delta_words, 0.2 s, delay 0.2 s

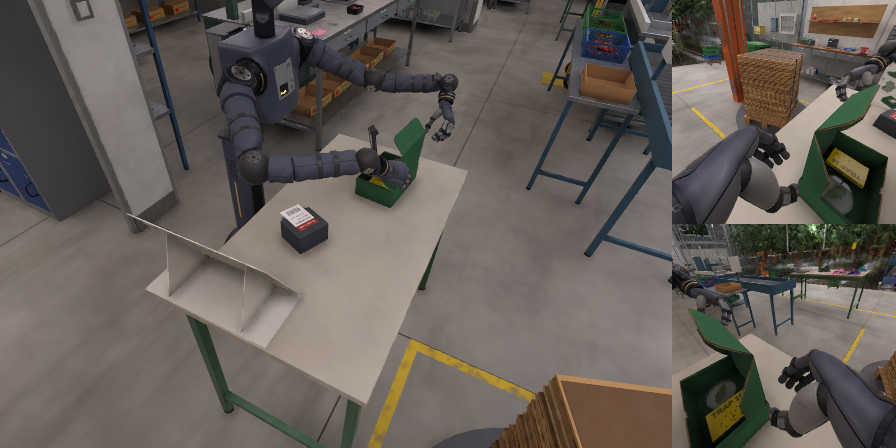R 221 733 1052, 3 77 64, 100 0 -4, 36, tips 15 21 125, 21 72 125, 4 72 125, -12 73 121, -27 75 109. L 407 733 1347, -57 77 -30, -47 0 88, 36, tips 15 -21 125, 21 -73 126, 4 -72 126, -12 -73 121, -27 -74 109. Base. Camera 1721, 3 68 74, 100 -4 0

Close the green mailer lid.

R right 12 up 1 away 26 open 1t500500500i500500500m500500500r500500500l500500500 L left 18 near 22 tipaway 0 close 1t499500500i500500500m500500500r500500500l500500500 B500500500
